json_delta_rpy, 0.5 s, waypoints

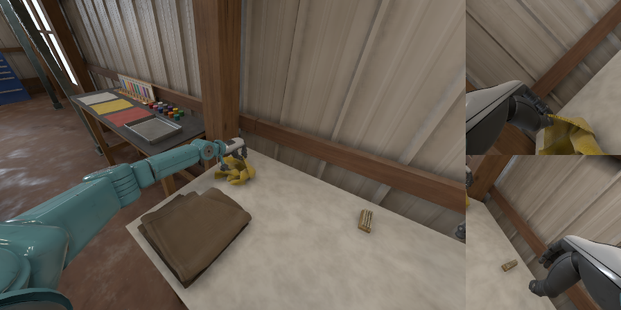R 501 -276 247, 37 7 -93, 91 16 37, 38, tips 16 20 124, 21 73 125, 4 73 126. L 717 298 128, 48 -16 -86, -81 28 -51, 0, tips 15 -37 125, 23 -51 126, 4 -52 126. Base. Head 28 36. Camera 142 41 589, 71 38 -59, 47 -88 0

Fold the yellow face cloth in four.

{"right": {"position": {"x": -0.1, "y": 0.0, "z": 0.0}, "thumb": {"thumb_x": -0.1, "thumb_y": 0.7, "thumb_z": 0.0}, "index": {"index_x": 0.0, "index_y": 0.1, "index_z": 0.0}, "middle": {"middle_x": 0.0, "middle_y": -0.2, "middle_z": 0.0}}, "left": {"position": {"x": -4.5, "y": -1.1, "z": 82.4}, "rotation": {"roll": -0.2, "pitch": 0.5, "yaw": 1.7}, "thumb": {"thumb_x": 1.8, "thumb_y": -16.0, "thumb_z": -5.5}, "index": {"index_x": -1.9, "index_y": 9.5, "index_z": -3.6}, "middle": {"middle_x": 0.3, "middle_y": 4.7, "middle_z": -2.3}}}
